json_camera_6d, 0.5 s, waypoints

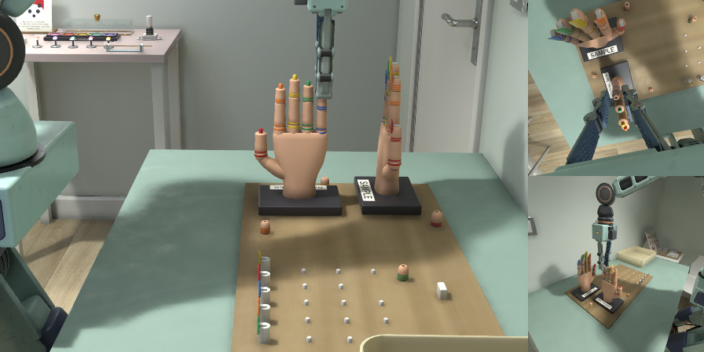R 98 -152 1309, 0 94 35, 0 35 -94, 25. Base. Camera 546, 0 -94 -35
{"arm": {"position": [0.098, -0.152, 1.309], "rotation": [1.000, 0.002, -0.001, -0.001, 0.353, -0.936], "gripper": 0.025}, "base": [0.000, 0.000, 0.000]}

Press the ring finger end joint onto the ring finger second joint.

{"arm": {"position": [0.107, -0.174, 1.274], "rotation": [1.000, 0.010, 0.002, -0.002, 0.353, -0.936], "gripper": 0.028}, "base": [0.000, 0.000, 0.000]}
